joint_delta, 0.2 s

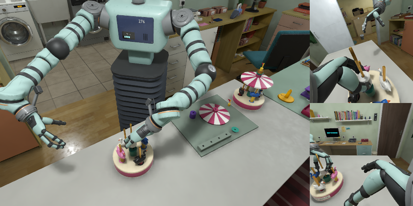R joints 74 24 -38 17 134 -82 1, 645 -121 200, -35 62 -70, 88 47 -2, 81, tips 13 -10 103, 18 89 104, 3 90 105. L joints 55 37 -44 69 104 -66 19, 576 109 132, -26 -37 -89, -85 53 3, 26, tips 13 -20 105, 21 -58 105, 5 -60 105. Torso joints 321. Base. Camera 1002 263 711, -75 -12 -65, -18 98 2

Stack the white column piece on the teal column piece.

R501499500497500499499500t500500500i500500500m500500500 L488485501477492514472485t500490498i499505499m500503499 B500500500
